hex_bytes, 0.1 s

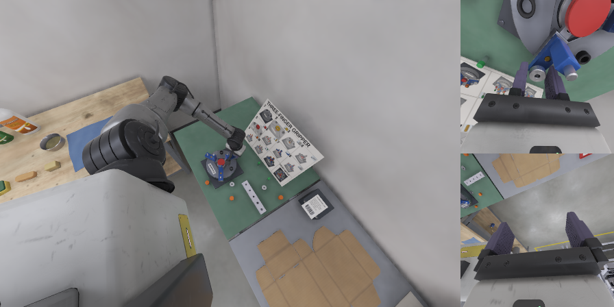R 288 222 -389, 0 100 0, 34 0 -94, 94. L 28 803 360, 0 100 0, -82 0 57, 33. Base. Head 70 66. Camera 919, 0 91 41, 100 0 0

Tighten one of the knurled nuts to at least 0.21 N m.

8008008008008008000008028077FF7F880B577A6E800800800800800
